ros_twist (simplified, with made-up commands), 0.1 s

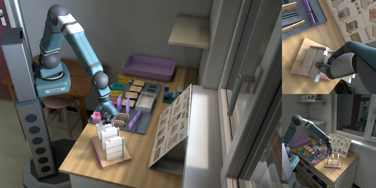R 249 -444 156, -47 0 -88, 81 -39 -44, 0, tips 40 43 119, 21 51 123, 6 41 64. Base. Camera 49 -1319 948, 34 75 -56, 92 -38 5

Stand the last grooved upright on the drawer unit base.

twist: {linear: {x: 0.032, y: 0.045, z: 0.002}, angular: {x: -0.23, y: -0.07, z: -0.03}}
gripper: {position: 0.000}
thumb: {thumb_x: 0.000, thumb_y: 0.000, thumb_z: 0.000}
index: {index_x: 0.000, index_y: 0.000, index_z: 0.000}
middle: {middle_x: 0.000, middle_y: 0.000, middle_z: 0.000}
cmd_vel: {linear: {x: 0.000, y: 0.000}, angular: {z: 0.00}}
